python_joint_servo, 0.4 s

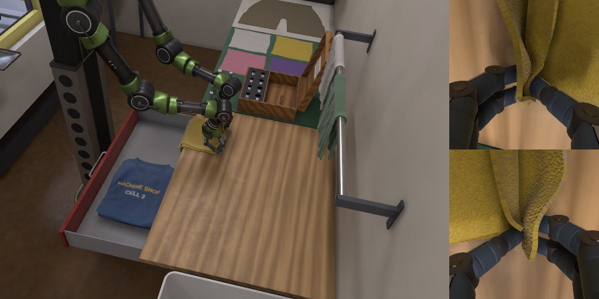R joints -14 22 65 5 -112 11, 568 -101 850, 24 1 -97, 97 6 24, 3, tips 0 -9 144, 12 12 146, -12 10 145. L joints -16 23 63 6 -111 14, 567 78 850, 24 -1 -97, -97 5 -24, 0, tips 0 10 147, 12 -7 146, -12 -7 145. Torso joints 735. Base. Camera 767 -1342 2128, -9 70 -71, 97 21 9
right.servo_j([-0.240, 0.380, 1.132, 0.081, -1.953, 0.199])
right.gripper.move(0.003)
right.move_thumb(0.000, -0.009, 0.144)
right.move_index(0.012, 0.012, 0.146)
right.move_middle(-0.012, 0.010, 0.145)
left.servo_j([-0.283, 0.399, 1.101, 0.104, -1.939, 0.247])
left.gripper.move(0.000)
left.move_thumb(0.000, 0.010, 0.147)
left.move_index(0.012, -0.007, 0.146)
left.move_middle(-0.012, -0.007, 0.145)
torso.move(0.735)
base.move(0.000, 0.000, 0.000)

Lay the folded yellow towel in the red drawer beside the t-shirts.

right.servo_j([-0.218, 0.369, 1.160, 0.114, -1.949, 0.132])
right.gripper.move(0.041)
right.move_thumb(0.000, -0.030, 0.146)
right.move_index(0.012, 0.028, 0.147)
right.move_middle(-0.012, 0.028, 0.146)
left.servo_j([-0.282, 0.400, 1.099, 0.104, -1.940, 0.247])
left.move_thumb(0.000, -0.018, 0.130)
left.move_index(0.012, 0.013, 0.136)
left.move_middle(-0.012, 0.011, 0.137)
